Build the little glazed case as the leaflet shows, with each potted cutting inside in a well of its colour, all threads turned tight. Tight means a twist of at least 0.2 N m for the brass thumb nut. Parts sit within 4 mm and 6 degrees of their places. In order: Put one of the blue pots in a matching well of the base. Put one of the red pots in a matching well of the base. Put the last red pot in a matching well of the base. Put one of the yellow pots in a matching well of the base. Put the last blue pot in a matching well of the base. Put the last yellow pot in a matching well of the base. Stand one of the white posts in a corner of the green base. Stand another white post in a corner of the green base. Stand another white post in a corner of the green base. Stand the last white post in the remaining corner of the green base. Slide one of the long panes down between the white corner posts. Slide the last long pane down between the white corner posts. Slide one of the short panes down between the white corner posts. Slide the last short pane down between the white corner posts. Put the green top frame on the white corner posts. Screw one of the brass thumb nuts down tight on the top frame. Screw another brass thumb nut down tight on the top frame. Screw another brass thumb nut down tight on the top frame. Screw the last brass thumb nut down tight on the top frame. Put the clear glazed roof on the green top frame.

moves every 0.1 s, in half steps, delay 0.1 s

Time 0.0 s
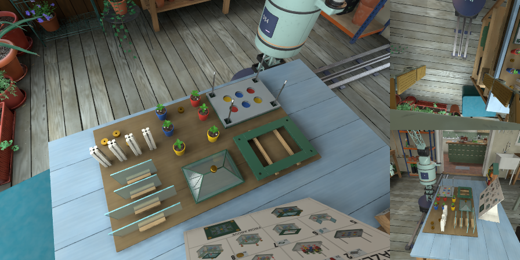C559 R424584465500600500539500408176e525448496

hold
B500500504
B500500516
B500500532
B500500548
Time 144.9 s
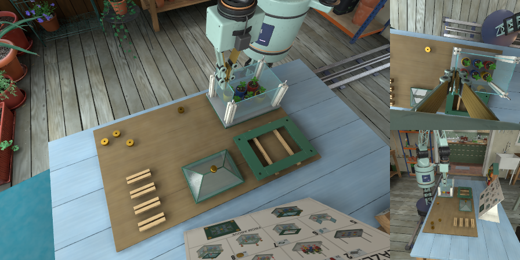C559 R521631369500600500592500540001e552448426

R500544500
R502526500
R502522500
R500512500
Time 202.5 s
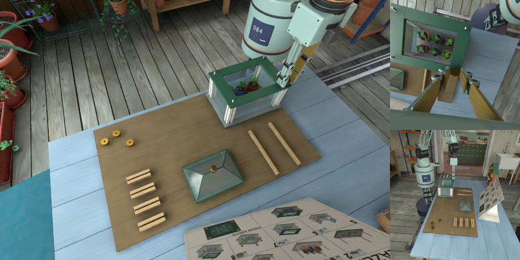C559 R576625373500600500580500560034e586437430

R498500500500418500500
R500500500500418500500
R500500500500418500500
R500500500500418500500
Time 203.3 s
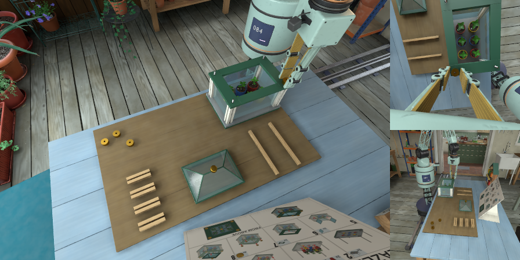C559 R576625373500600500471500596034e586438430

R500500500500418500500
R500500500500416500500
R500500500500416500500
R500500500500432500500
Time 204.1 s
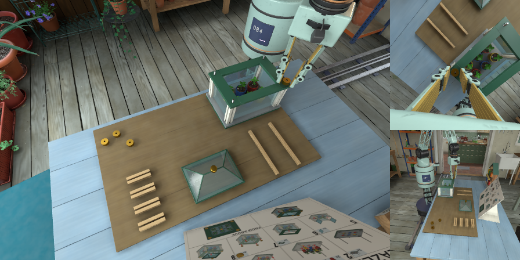C559 R576625373500600500413500549034e586438430

R500500500500568500500
R500500500500584500500
R500500500500584500500
R500500500500584500500
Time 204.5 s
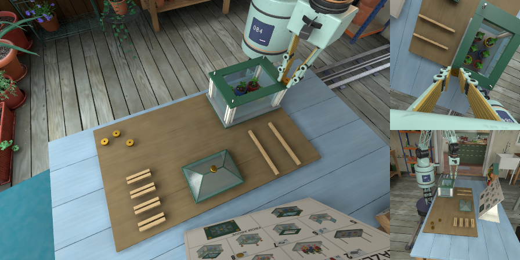C559 R576625373500600500451500587026e586438430

R500500500500582500500
R500500500500582500492
R500500498500582500500
R500500498500582500500
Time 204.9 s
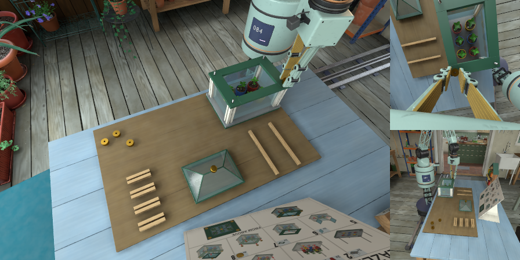C559 R576625373500600500510500600026e586438430

R500500498500582500500
R500500498500584500500
R500500498500584500500
R500500498500582500500
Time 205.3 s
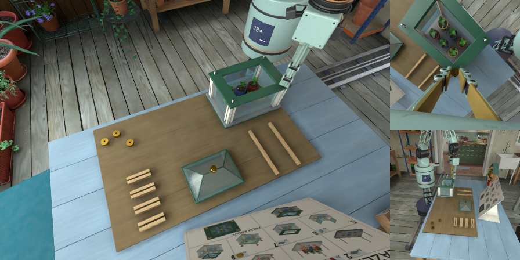C559 R576625373500600500565500576026e586438430

R500500498500582500500
R500500498500578500500
R500500498500560500500
R498500498498540500500
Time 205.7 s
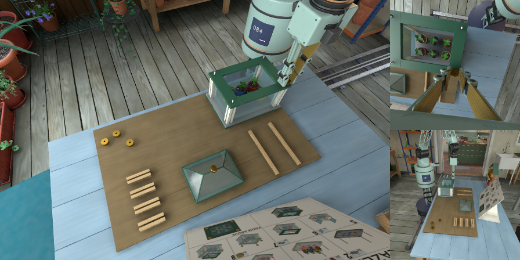C559 R576625373500600500595500531026e586438430

R498500498498530500500
R498500498500528500500
R500500498500526500500
R500500498500526500500
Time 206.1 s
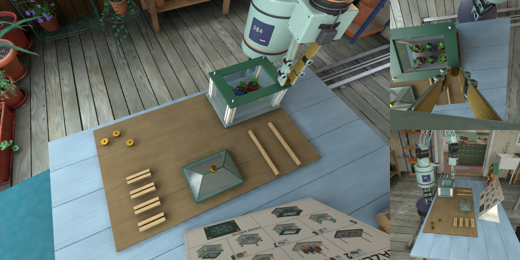C559 R576625373500600500599500510026e586438430

R498500498498526500500
R498498498500540500500
R498498498500562500500
R498498498500576500500
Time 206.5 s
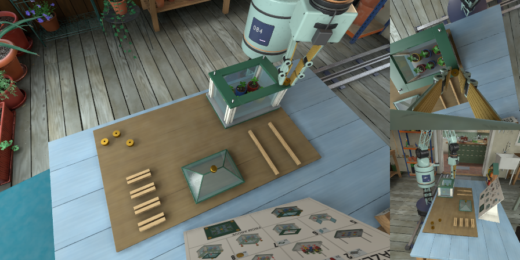C559 R576625373500600500598500479026e586438430

R498498498498574500500
R498498498498568500500
R498498498500566500500
R498498498500566500500
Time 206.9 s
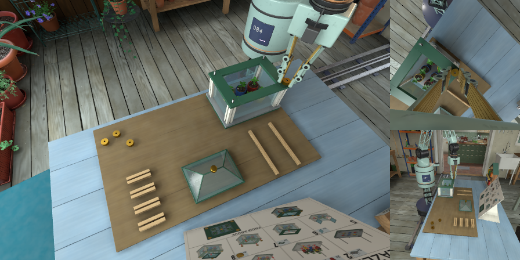C559 R576625373500600500574500433026e586438430

R498498498500566500500
R498498498498564502500
R498498498498564502500
R498498498500564500500
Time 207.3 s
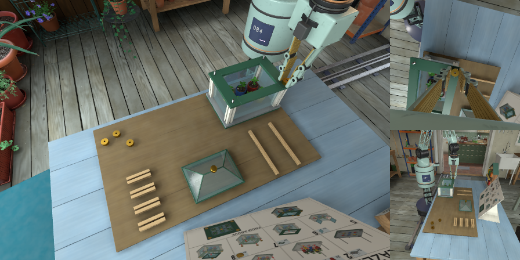C559 R576625373499600500535500406026e586438430

R498498498500564498500
R498498500500564500500
R500498500498548502500
R500498500500532500500
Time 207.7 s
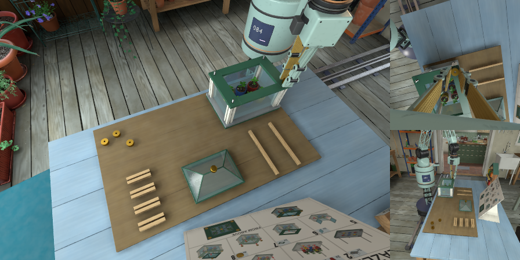C559 R576625373500600500493500400025e586438430

R500498498500522500504
R500500498500520500500
R500500498498522500500
R500500500500498500500
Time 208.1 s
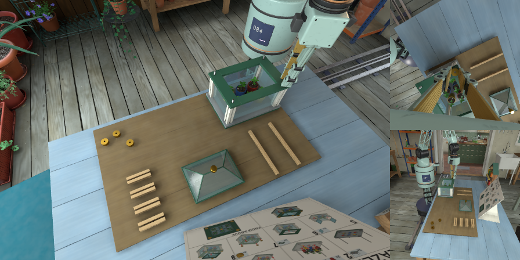C559 R576625373500600500477500403024e586438430

hold
hold
hold
hold
R500500500500522500500
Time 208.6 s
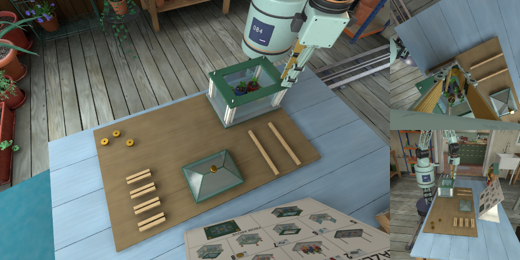C559 R576625373500600500481500402024e586438430

R500500500500542500500
R500500500500536500500
hold
hold
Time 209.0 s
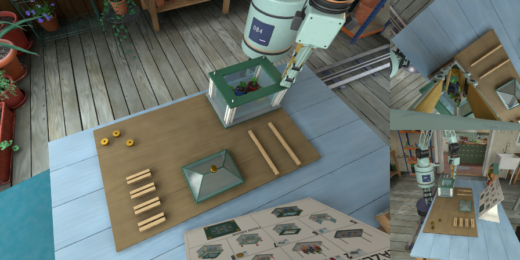C559 R576625373500600500462500407024e586438429

hold
R500500500500526500500
R500500500500548500500
R500500500500538500500
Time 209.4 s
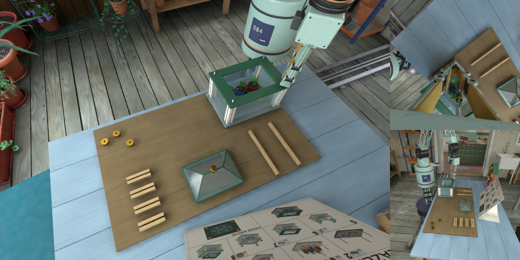C559 R576625373500600500452500412025e586438429

hold
R500500500500504500500
hold
hold
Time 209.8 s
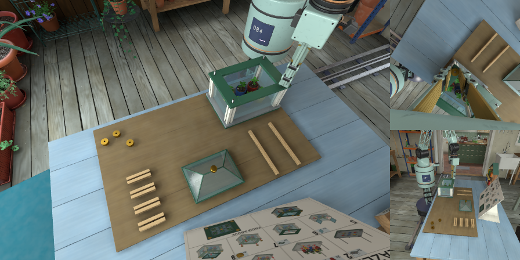C559 R576625373500600501442500418025e586438429

R500500500500502500510
hold
hold
hold
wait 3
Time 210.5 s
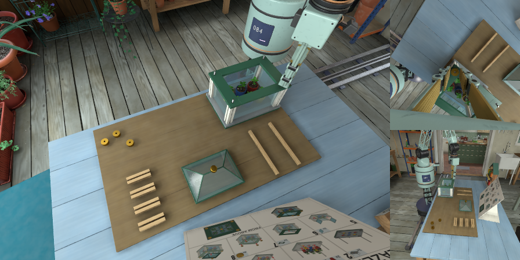C559 R576625373500600501442500418036e586438429

hold
R500496500
R496480497500498500500
R488462496500494500500
R461456490500482500500
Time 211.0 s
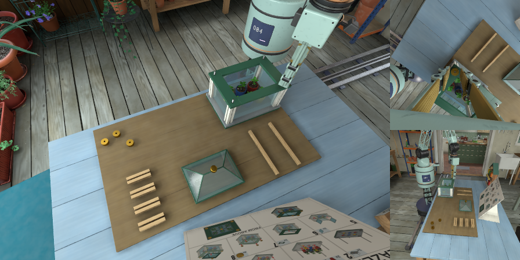C559 R575623373500600500443500418036e586436433

R430466480500468500500
R398484469500452500500
R378498466500442500500
R368508462500440500500
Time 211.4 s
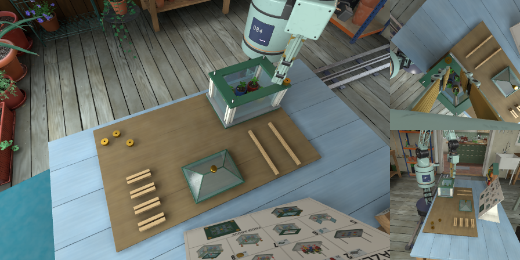C559 R560616368500600500467500406036e576437433

R368512462500440502506
R368514462499438504500
R368514462499438506500
R368514462499440506500
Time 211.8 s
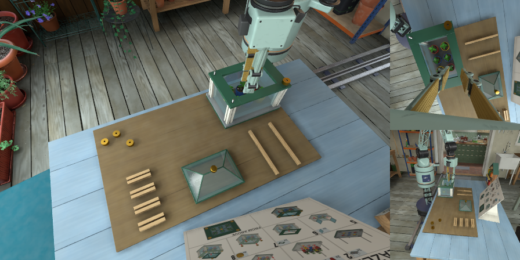C559 R532618360502600501511501401042e560444427

R368514462497440504500
R368514462497438504500
R366514462497438506500
R370514462497438506500
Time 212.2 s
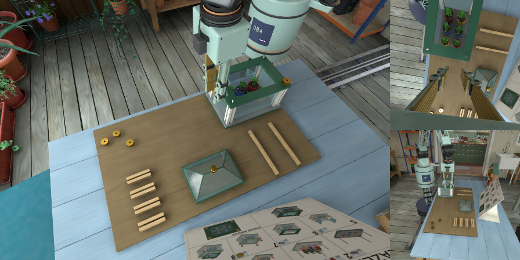C559 R505621352503600501554500416042e544454422

R368514462497438506500
R369516460497438506500
R369514460497440506500
R367514460497440506500
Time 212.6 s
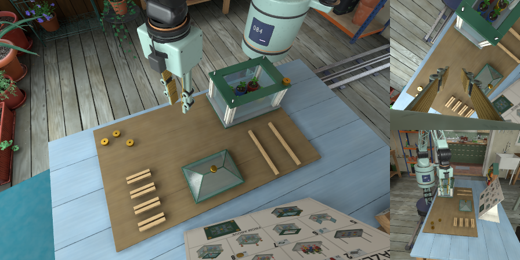C559 R478623343502600501585499448042e528467416

R368518462497438504500
R370526462497440504500
R376540463497442506500
R394562468497450506500
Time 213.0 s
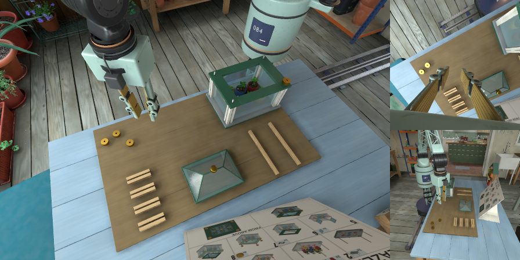C559 R451627335503600501599498489042e513485411

R419582475497462506500
R450588484495478505500
R479580492495490505500
R494564497
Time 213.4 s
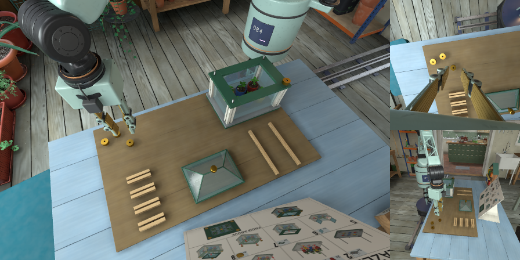C559 R436643331502600501599497513042e503501406

R500550498
R502528500
hold
hold
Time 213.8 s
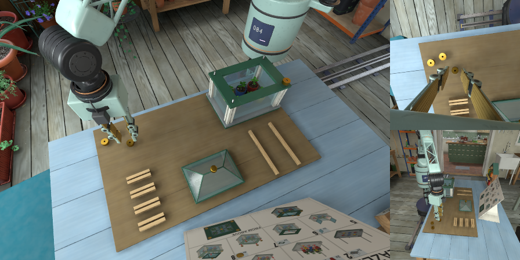C559 R436651331501600500599499513042e503504405

R500500498
hold
hold
R500516498
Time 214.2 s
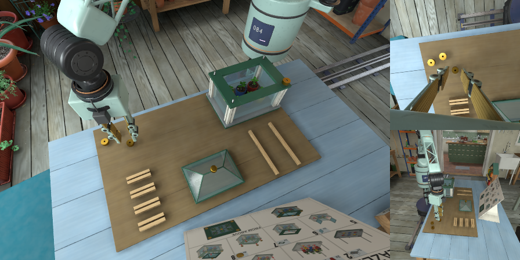C559 R436651331500600500599500513042e503503405

R503532496
R503540496
R500534498
R500526498
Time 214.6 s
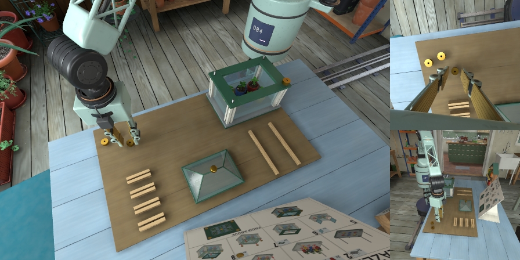C559 R436658330500600500599500513042e502508403

R500520498
R500510500
hold
hold
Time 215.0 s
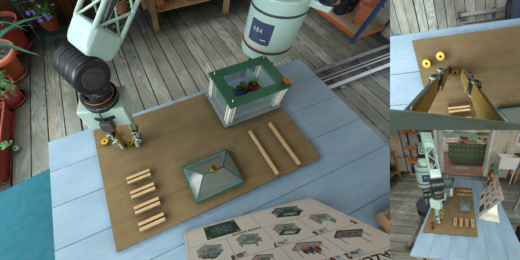C559 R436661330500600500599500513042e501509402

R500500500500500500460
R500500500500500500460
R500500500500500500460
hold
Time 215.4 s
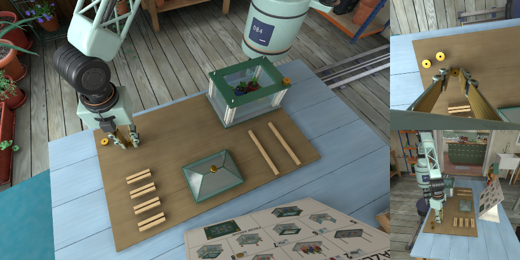C559 R436661330500600500599500513026e501509402

hold
hold
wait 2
R502474500
R504446503500498500500
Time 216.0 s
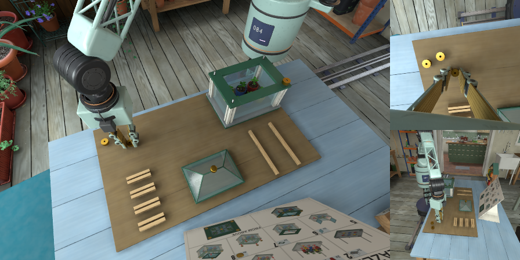C559 R436660330500600500599500513025e502508403

R515410509500492500500
R528394517502486500500
R550386528502476498500
R568394540502466498500
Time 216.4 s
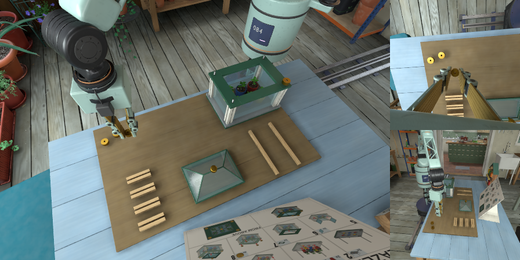C559 R442639333499600499597501524025e509491409

R587414551502456498500
R600428557505450497500
R607444562505446497500
R611458565505444495500
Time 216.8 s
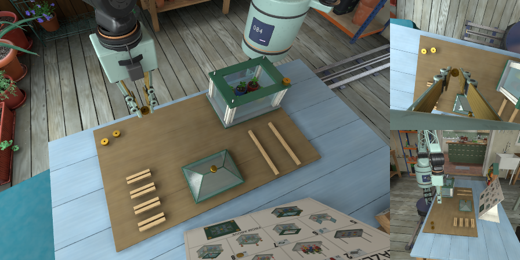C559 R462623345498600498583503556025e524467420

R613468567505444495500
R615476567505442495500
R619482568507442497500
R618484570507440497500
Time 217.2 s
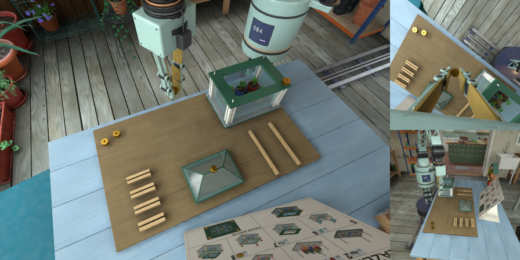C559 R486618359498600498553503585025e538451429

R618482570505440495500
R616482570505440495500
R617484568505442495500
R617484568505442497500
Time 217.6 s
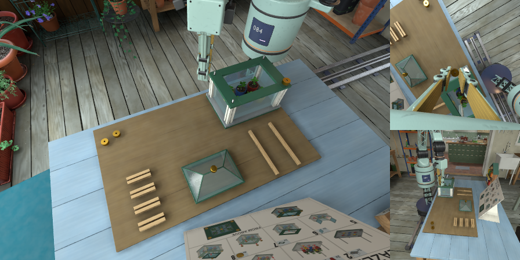C559 R510614374498600499513502599025e553439439

R619484568505440495500
R618484570505440495500
R617488568505442495500
R618490570503442494500
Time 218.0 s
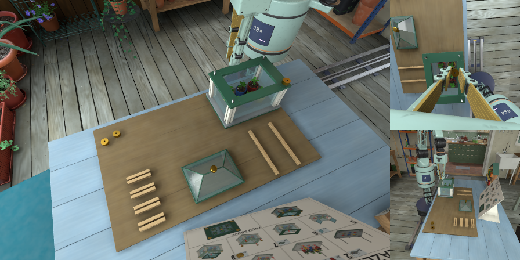C559 R534611388498600499470500595025e568430450

R617494568503442494500
R613500567503442494500
R594510554505452495500
R572520542505464495500
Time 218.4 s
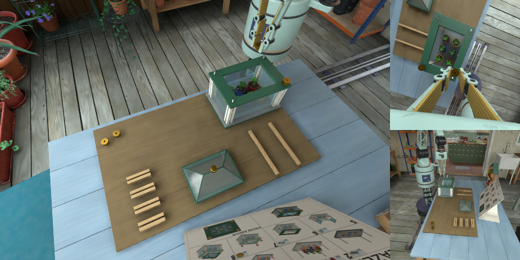C559 R557611402498600499436499577025e580424459

R541530523503478494500
R516536511
R504538503
R500534500
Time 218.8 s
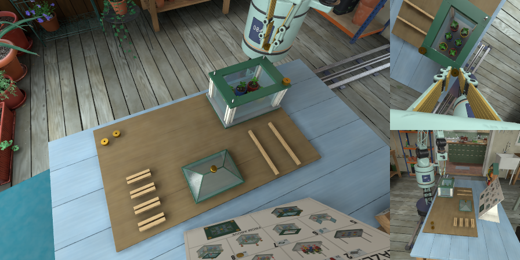C559 R563618405500600500429500570025e579427453

R500520500
hold
hold
hold
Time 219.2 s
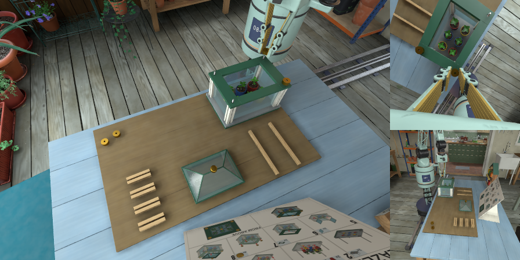C559 R563620405500600500429500570025e578428451

hold
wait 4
R500502500
R500506500
R498510500
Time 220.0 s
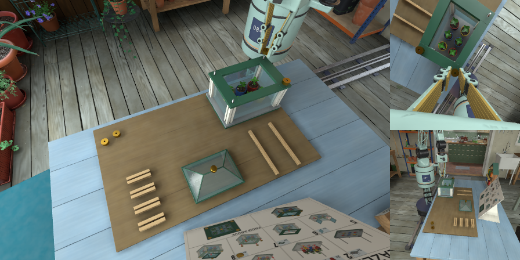C559 R563621405500600500429500570025e578428450

R498512500
R500512500
R502510500
R500510500
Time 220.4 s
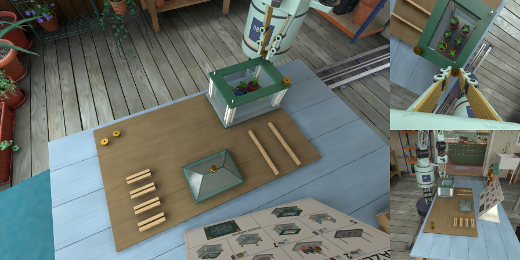C559 R562623405500600500429500570025e577429447

R500510500
R500512500
R500510500
R500508500
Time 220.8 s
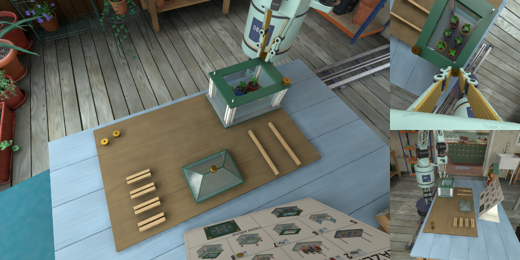C559 R562625405500600500429500570025e576431445

R500500500
hold
hold
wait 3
R500500500500534500504
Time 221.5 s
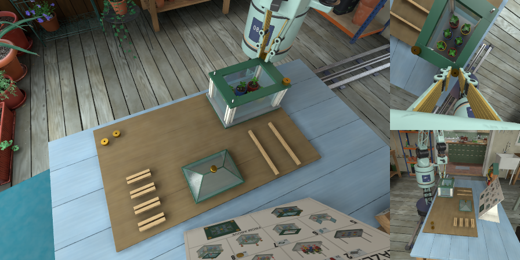C559 R562625405500600500429500570025e576431445

R500500500500568500500
R500500498500584500500
R500500498500584500500
R500500498500584500500
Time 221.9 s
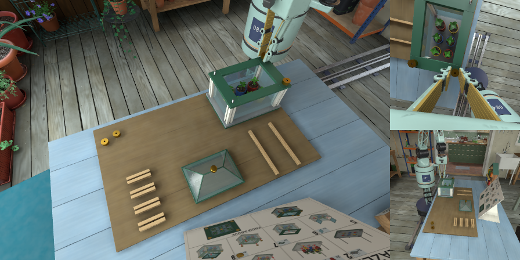C559 R562625405500600500469500595025e576431445

R500500498498582500500
R500500498498584500500
R500500498500584500500
R500500498500584500500
